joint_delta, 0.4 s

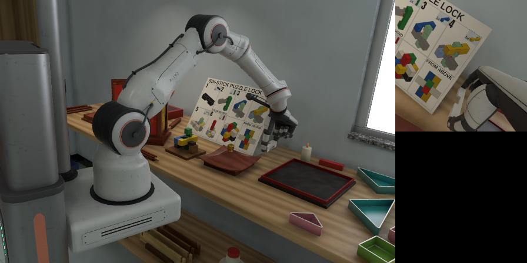R joints -5 43 82 -134 -27 144, 796 157 68, -4 13 -99, 95 33 1, 60, tips 21 9 177, 21 119 178, 9 62 91, -14 58 81, -31 59 74. Torso joints 488. Base. Camera -270 -795 585, 55 77 -33, 82 -57 5

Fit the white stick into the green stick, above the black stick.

R500497499494495509486t501529498i503473497m500502498r499503498l500501498 B500500500
